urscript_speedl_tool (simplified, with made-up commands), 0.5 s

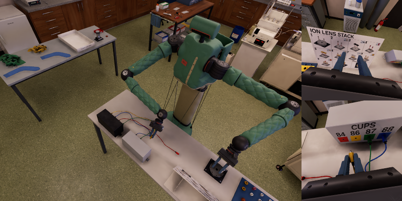R 104 1241 682, -36 73 -57, -85 0 53, 14. L 483 992 339, -55 67 -50, -67 0 74, 36. Base. Camera 1326, 6 75 66, 100 -8 0

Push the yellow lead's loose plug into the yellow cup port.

right: speedl(in_tool([0.022, 0.029, 0.098, -0.17, -0.01, 0.19]), a=5)
right: rq_move(255)
left: speedl(in_tool([0.000, 0.000, 0.000, 0.00, 0.00, 0.00]), a=5)
left: rq_move(171)
set_base([0.000, 0.000, 0.000])
